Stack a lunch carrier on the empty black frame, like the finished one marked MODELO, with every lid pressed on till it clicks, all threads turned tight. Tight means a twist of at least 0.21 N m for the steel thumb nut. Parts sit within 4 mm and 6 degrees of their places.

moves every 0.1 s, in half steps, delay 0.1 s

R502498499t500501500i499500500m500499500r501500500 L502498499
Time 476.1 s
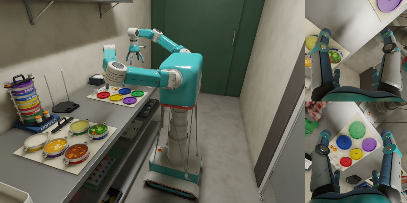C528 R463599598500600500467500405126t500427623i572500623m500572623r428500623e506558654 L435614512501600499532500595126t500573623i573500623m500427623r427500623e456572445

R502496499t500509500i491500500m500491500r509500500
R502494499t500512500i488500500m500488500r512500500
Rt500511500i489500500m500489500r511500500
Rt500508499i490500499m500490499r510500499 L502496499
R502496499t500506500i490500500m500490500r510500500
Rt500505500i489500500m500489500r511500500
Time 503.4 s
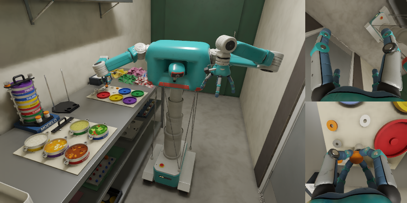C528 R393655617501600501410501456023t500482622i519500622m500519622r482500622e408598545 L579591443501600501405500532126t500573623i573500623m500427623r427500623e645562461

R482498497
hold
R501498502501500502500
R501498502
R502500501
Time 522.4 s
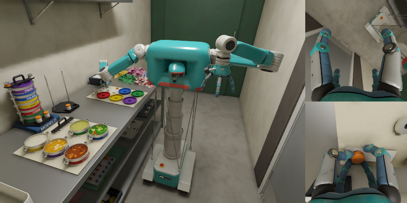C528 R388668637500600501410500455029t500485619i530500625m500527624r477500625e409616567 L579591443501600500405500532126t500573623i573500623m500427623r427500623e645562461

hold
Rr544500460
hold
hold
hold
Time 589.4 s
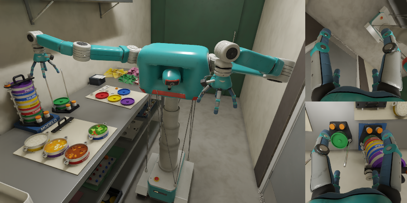C528 R329594507497600500409497459126t500427623i573500623m500573623r427500623e400558496 L567592407501600501405500532126t500573623i573500623m500427623r427500623e632561425

R510502391e518500474
R522510394
R532520399
R543530409
R553538416
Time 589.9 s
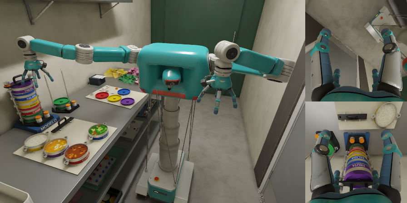C528 R337600476497600500409497459126t500427623i573500623m500573623r427500623e408560486 L567591407501600501405500532126t500573623i573500623m500427623r427500623e632561425

R562546426
R568550433e564530440
R569552437501498498500e569528449
R570550438
R570552438
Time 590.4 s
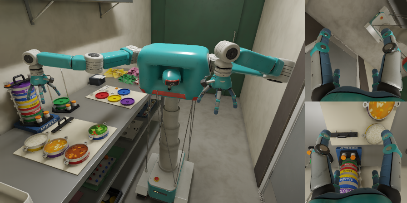C528 R353613459498600500409498458126t500427623i573500623m500573623r427500623e426569471 L567591407501600501405500532126t500573623i573500623m500427623r427500623e632561425

R572554438
R572552438
R570552438
R570552438499500498500e551524483
R570552438e549530488
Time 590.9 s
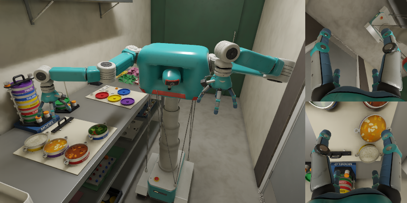C528 R374630440498600500409499458126t500427623i573500623m500573623r427500623e443578464 L567591407501600501405500532126t500573623i573500623m500427623r427500623e632561425

R571552436
R571554436
R569552437500498500500
R568550439
R565546442499500498500
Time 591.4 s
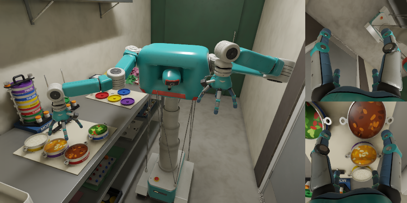C528 R393645422498600501410499457126t500427623i573500623m500573623r427500623e453586462 L567591407501600501405500532126t500573623i573500623m500427623r427500623e632561425

R557542451
R541530463
R528518475
R514506490
R504500499
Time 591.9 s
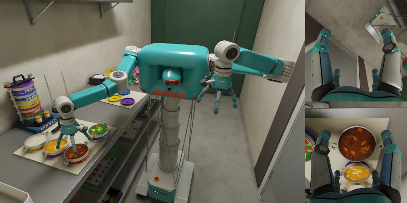C528 R401652414499600501410499457126t500427623i573500623m500573623r427500623e455589463 L567591407501600501405500532126t500573623i573500623m500427623r427500623e632561425

hold
hold
R501510502
R500524500
R500536500
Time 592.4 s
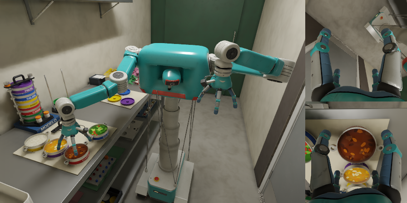C528 R401656414499600501410499457126t500427623i573500623m500573623r427500623e454591463 L567591407501600501405500532126t500573623i573500623m500427623r427500623e632561425

R500540500
R500542500
R500538500
R501532502
R501522502
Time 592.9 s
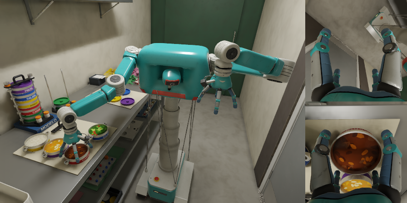C528 R401666414499600501410499457126t500427623i573500623m500573623r427500623e450596466 L567591407501600501405500532126t500573623i573500623m500427623r427500623e632561425

R501510502
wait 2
R501496502t500505500i496500500m500496500r505500500
Rt500512500i488500500m500488500r512500500
Rt500512500i488500500r512500500
Rt500510500i489500500m500490500r511500500
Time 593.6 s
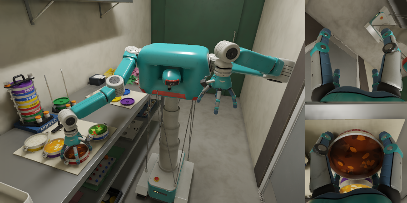C528 R401668414499600500410499457112t500437623i563500623m500563623r437500623e449597466 L567591407501600501405500532126t500573623i573500623m500427623r427500623e632561425

Rt500503501i501500500m500501500r500500499
Rt500509503i480500502m500480502r521500502
Rt500525502i458500498m500458498r542500498
Rt500537499i442500489m500442489r558500489
Rt500537498
hold
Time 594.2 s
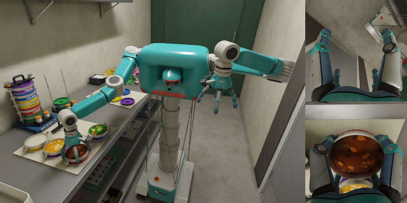C528 R401668414499600501410499457108t500440624i560500624m500561624r439500623e449597466 L567591407501600501405500532126t500573623i573500623m500427623r427500623e632561425

hold
R501478502e508484491
R499458502m500443489
R495432505 L503496503
R490418515
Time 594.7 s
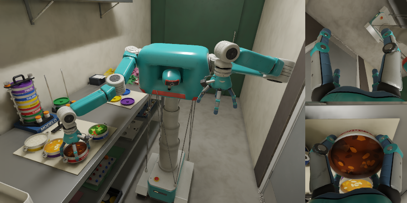C528 R400658414499600500410499457108t500440624i560500624m500561624r439500623e452593464 L567591407501600501405500532126t500573623i573500623m500427623r427500623e632561425

R473418529500496500500
R458428541500494500500
R445436555500494500500
R437440564500494500500 L501498502
R434440567500494500500e471472500
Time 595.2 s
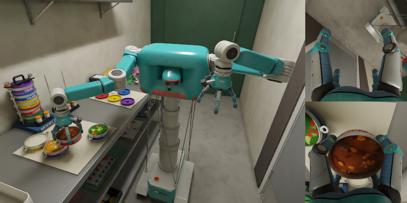C528 R388642426499600500412500453108t500440624i560500624m500561624r439500623e452586462 L567591407501600501405500532126t500573623i573500623m500427623r427500623e633561426

R432440567500494500500e463470502
R434440567500494500500e455472504
R434440567502494501500e455476509
R434440567501492502500e453472511
R434440567500492500500
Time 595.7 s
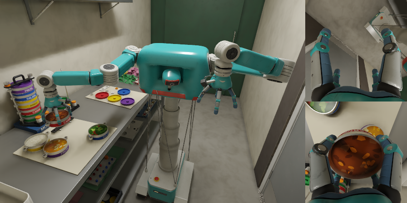C528 R368626446499600501415500447108t500440624i560500624m500561624r439500623e441578464 L567591407501600501405500532126t500573623i573500623m500427623r427500623e633561425

R434440567500494500500
R433442565500494500500
R436442566500494500500
R434440567500494500500
R434440567501494502500
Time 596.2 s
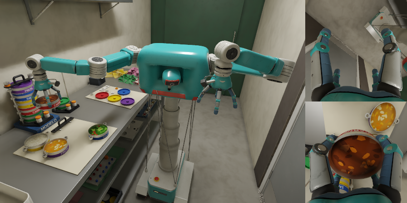C528 R352612462500600501418500442108t500440624i560500624m500561624r439500623e423570472 L567591407501600501405500532126t500573623i573500623m500427623r427500623e633561425

R434440567501494502500
R436440568500492500500e435460558
R439444569498492501500e435458564
R443448579498494501500e442462566
R452456588500494500500
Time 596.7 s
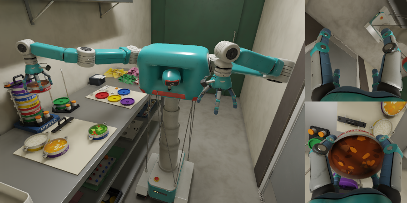C528 R335598481500600500422500437108t500440624i560500624m500561624r439500623e406560488 L567591407501600501405500532126t500573623i573500623m500427623r427500623e633561425

R463466598t500535498i444501489r557501489
R475478603i444501488r557501488
R488484605i444501488r557501488
R496492609i444501488r557501488
R498494609i444501488r557501488e486500525
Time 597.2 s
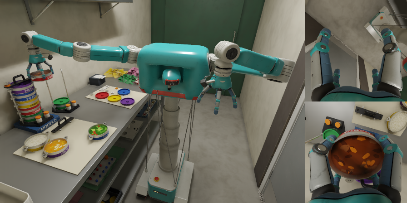C528 R329593509500600500423500436108t500440624i560500624m500561624r440500623e399559498 L567591407501600501405500532126t500573623i573500623m500427623r427500623e633561426

R498494611i444501488r557501488e484494532
R500494608i444501488r557501488e482482538
R498496609t500534498i444502488r557502488e482484545
R500496608i444502488r557502488e481492549
R498494609i444502488r557502488e477496559
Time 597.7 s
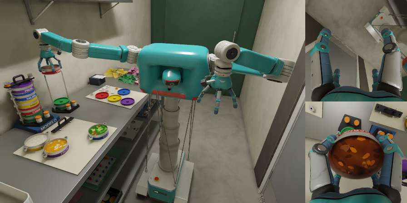C528 R329593541500600500423500436108t500440624i560500624m500561624r440500623e394556510 L567591407501600501405500532126t500573623i573500623m500427623r427500623e633561425

R499494600i444502488r557502488e481498557
R500496587i444502488r557502488e484498554
R500496565i444502488r557502488
R499494542i444502488r557502488
R502494520i444502488r557502488
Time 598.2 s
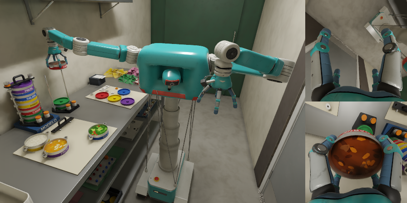C528 R328593559500600500423500436108t500440624i560500624m500561624r440500623e390555523 L567591408501600501405500532126t500573623i573500623m500427623r427500623e633561425

R502496506i444502488r557502488
Ri444502488r557502488
Ri444502488r557502488
R501494502i444502488r557502488 B501500501
Ri444502488r557502488 B509500501
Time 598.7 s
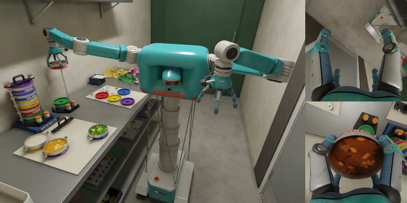C528 R328593559500600501423500436108t500440624i560500624m500561624r440500623e390555523 L567591407501600501405500532126t500573623i573500623m500427623r427500623e632561425

Ri444502488r557502488 L500498500 B524500500
Ri444502488r557502488 B538500500
Ri444502488r557502488 B544500500
Ri444502488r557502488 B543500500
Ri444502488r557502488 B535500500
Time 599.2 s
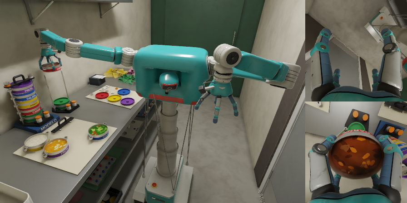C528 R322593540500600501423501436108t500440624i560500624m500561624r440500623e383555505 L560592388501600501405500532126t500573623i573500623m500427623r427500623e626561407

R505494511i444502488r557502488 B520500500
Ri444502488r557502488
Ri444503488r557502488
Ri444503488r557503488
Ri444503488r557503488
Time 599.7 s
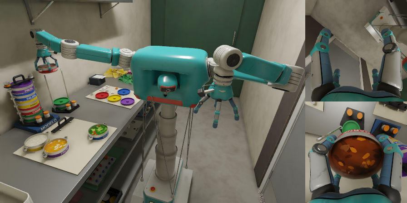C528 R321593537500600501423500436108t500440624i560500624m500561624r440500623e382555500 L559591385501600500405500532126t500573623i573500623m500427623r427500623e625561402

Ri444503488r557503488
Ri444503488r557503488
Ri444503488r557503488
Ri444503488r557503488
Ri444503488r557503488
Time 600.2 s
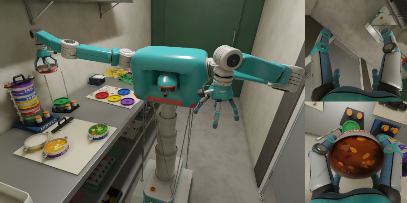C528 R321593537500600501423500436108t500440624i560500624m500561624r440500623e382555500 L559591384501600501405500532126t500573623i573500623m500427623r427500623e625561402

Ri444503488r557503488
R499496498500496500500i444503488r557503488
R499496490500492500500i444503488m500442488r557503488
R498496484500488500500i444503488r557503488
R496494485500488500500i444503488r557503488
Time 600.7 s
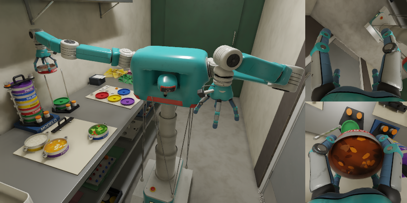C528 R320593534500600501428501431108t500440624i560500624m500561624r440500623e382555499 L559591384501600501405500532126t500573623i573500623m500427623r427500623e625561402

R497494490500492500500i444503488r557503488
Ri444503488r558503488
Ri444503488r558503488
Ri444503488r558503488
Rt500533498i444503488r558503487
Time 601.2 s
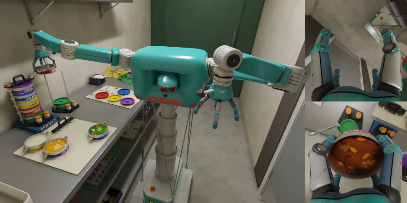C528 R320593533500600501429501429108t500440624i560500624m500561624r440500623e382555499 L559591384501600501405500532126t500573623i573500623m500427623r427500623e625561402

R504496505500504500500i444503488r558503487
R505496511500510500500i444503488r558503487
R508496521500518500500i444503488r558503487
R511498532500526500500i444503488r558503487
R512498536500528500500i444504488r558503487
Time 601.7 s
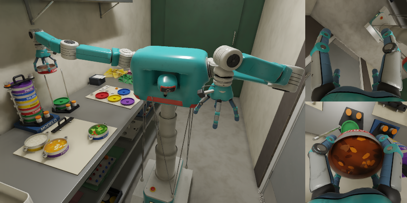C528 R321594538500600501419501441108t500440624i560500624m500561624r440500623e382556500 L559591384501600501405500532126t500573623i573500623m500427623r427500623e625561402

R512498534500528500500i444504488r558504487
R510498528500524500500i444504488r558504487
R508498521500520500500i444504488r558504487
R506500515500514500500i444504488r558504487
R506504513500510500500i444504488r558504487
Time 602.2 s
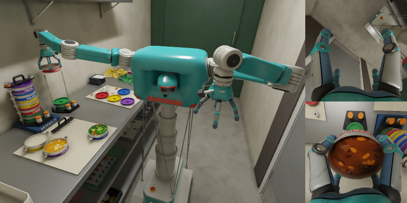C528 R323594544500600501410501457108t500440624i560500624m500561624r440500623e381557502 L559591385501600501405500532126t500573623i573500623m500427623r427500623e625561402

R505516509500506500500i444504488r558504487
R504530505i444504488r558504487
R501534502i444504488r558504487
R501528502i444504488r558504487
R502520501i444504488r558504487
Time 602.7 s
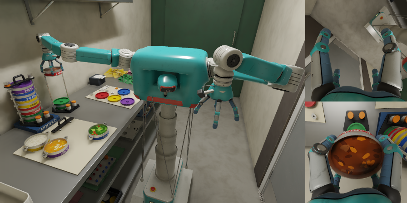C528 R324602545501600501409501459108t500440624i560500624m500561624r440500623e381561501 L559591384501600501405500532126t500573623i573500623m500427623r427500623e625561402

R502516501i444504488r558504487
R500508500i444504488r558504487
R501500502i444504488r558504487
Ri444504488r558504487
Ri444504489m500441488r558504488
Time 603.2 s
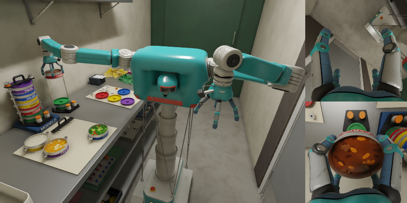C528 R324605545501600501409501459108t500440624i561500624m500561624r440500623e380562500 L559591385501600501405500532126t500573623i573500623m500427623r427500623e625561402

Ri444504489r558504488
R501506502i444504488r558504487
R501522502i444504488r558504487e501508496
R500542500i444504488r558504487e502516491
R502562499i444504488r558504487e498526492
R501578502i444504488r558504487e500540492
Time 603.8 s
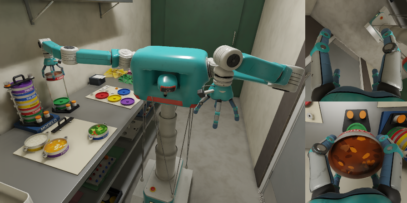C528 R324613545500600501409501459108t500440624i561500624m500561624r440500623e380566499 L559591385501600501405500532126t500573623i573500623m500427623r427500623e625561402

R501588502501502502500i444504488r558504487e496544495
R501592502i444504488r558504487e501544496
R502594499i444504488r558504487e500550500
R501586502i444504488r558504487e498546509
R501578502i444504488r558504487e502542508
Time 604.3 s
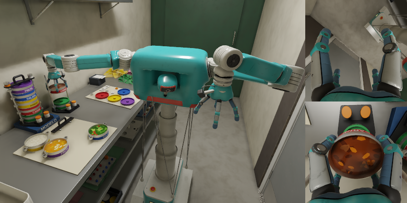C528 R324641545500600501409500460108t500440624i561500624m500561624r440500623e380579499 L559591384501600501405500532126t500573623i573500623m500427623r427500623e625561402

R501560502i444504488r558504487e502540508
R502542499i444504488r558504487e505542503
R502526499i444504488r558504487e505536503
R502520501t500532498i444504488r558504487e502528506
R501512502i444504488r558504487
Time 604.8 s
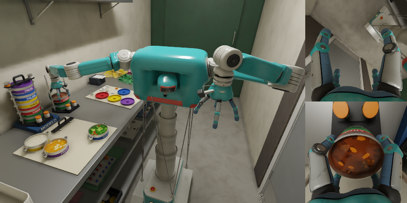C528 R324653545500600501409500459108t500440624i561500624m500561624r440500623e381589501 L559591384501600501405500532126t500573623i573500623m500427623r427500623e625561402

Ri444504488r558504487
Ri444504488r558504487
Ri444504489r558504488
Rt500531499i446502490m500444489r555502489
R501500502t500515501i473502500m500471500r528502500
R501498502t500499500i500500501m500500501r500500501
Rt500498500i502500500m500502500r498500500
Rt500498500i502500500m500503500r497500500
Rt500497500i503500500m500503500r497500500
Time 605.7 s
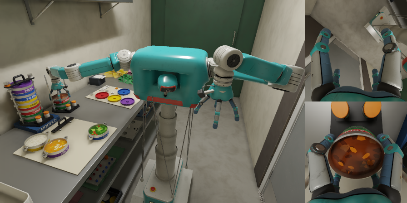C528 R324654545499600501409500460117t500435623i565500624m500566624r435500623e381589501 L559591384501600501405500532126t500573623i573500623m500427623r427500623e625561402

Rt500491500i508500500m500507500r492500500
Rt500491500i508500500m500507500r492500500
hold
Rt500498500
Ri501500500m500501500
R500494500
R500488500t500501500i499500500m500500499
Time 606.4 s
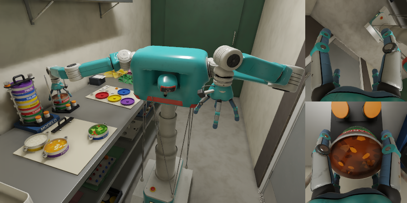C528 R324654545500600501409500459126t500427623i573500623m500573624r428500623e381589501 L559591385501600501405500532126t500573623i573500623m500427623r427500623e625561402

R501472502t500510500i491500500m500491500r509500500
R502452501t500512500i488500500m500488500r512500500
R502430501t500511499i490500499m500489499
R500414500t500508499i491500499m500490499r510500499
R501402502t500506499i490500499m500490499r510500499
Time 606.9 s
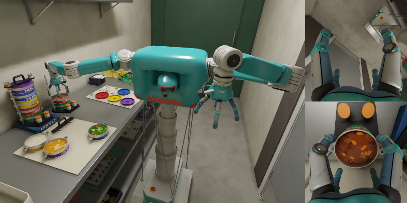C528 R324637545499600501409500460103t500441623i558500623m500558623r442500623e380582498 L559591384501600501405500532126t500573623i573500623m500427623r427500623e625561402

R501394502t500506500i489500500m500488500r511500500
R501390502t500505500i488500500m500488500r512500500e498442501
R501390502t500506500i488500500m500487500r512500500e500440506
R501394502t500507500i488500500m500488500r512500500
R501398502t500508500i488500500m500488500r512500500
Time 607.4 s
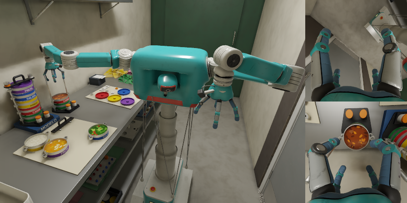C528 R324610545500600501408500460080t500449623i544500623m500542623r457500623e380567499 L559591385501600501405500532126t500573623i573500623m500427623r427500623e625561402

R502412506t500509500i488500500m500488500r512500500
R508432514t500509500i488500500m500488500r512500500e502462516
R517456530t500512500i488500500m500488500r512500500e506462513
R526474547t500512500i495500500m500495500r505500500e502472516
R538486566t500512500i495500500m500495500r505500500
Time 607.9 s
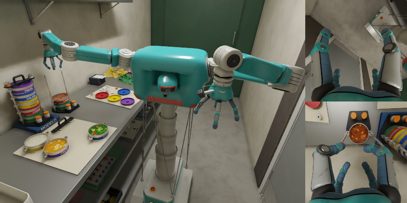C528 R327595551500600501408500460049t500464623i528500623m500527623r472500623e381557504 L559591384501600501405500532126t500573623i573500623m500427623r427500623e625561402

R548494582t500512500i496500500m500497500r504500500
R555500590t500503499i491500498m500492498r509500498
R558502594t500513494i475500489m500476489r524500489
R559510589t500504499i495500498m500495498r505500498
R563522582t500514495i485500492m500485492r515500492
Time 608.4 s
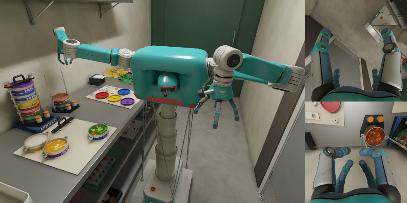C528 R342595574500600501408500460018t500479620i511500618m500511618r489500618e380557513 L559591385501600501405500532126t500573623i573500623m500427623r427500623e625561402

R567540566500502500500t500496503i512500505m500513505r488500505
R569556551500508500500t500496503
R566570533502512499500i513500506m500513506
R563580517502512499500
R562586507499512498500r497500501
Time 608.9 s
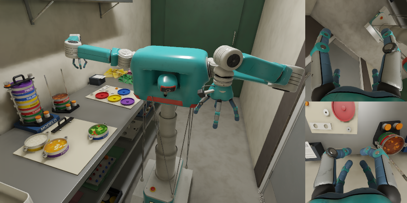C528 R362615586500600501405500467033t500476623i523500623m500523623r477500623e379559515 L559591385501600501405500532126t500573623i573500623m500427623r427500623e625561402

R560588506499512498500
R560586506500512500500
R562588505500512500500
R562588505500512500500
R560586506502512499500
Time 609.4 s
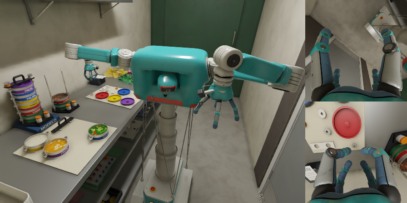C528 R379639587500600500402500478034t500476623i523500623m500523623r477500623e379562518 L559591385501600501405500532126t500573623i573500623m500427623r427500623e625561402

R555580505502510499500e504492543
R549574505500510500500e511470559
R540558503499508498500e515468566
R530540502499504498500e515474552
R517522501500502500500e509488533
